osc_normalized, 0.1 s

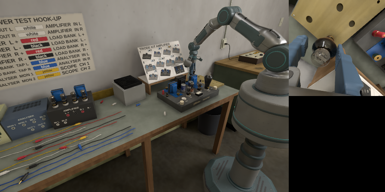R 639 -270 77, 1 0 -100, -21 98 0, 75. Base. Camera 31 987 589, 62 -61 -49, -73 -69 -7

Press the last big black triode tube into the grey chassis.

[-0.001, 0.000, -0.002, 0.000, 0.000, 0.000, -0.68, 0.000, 0.000, 0.000]
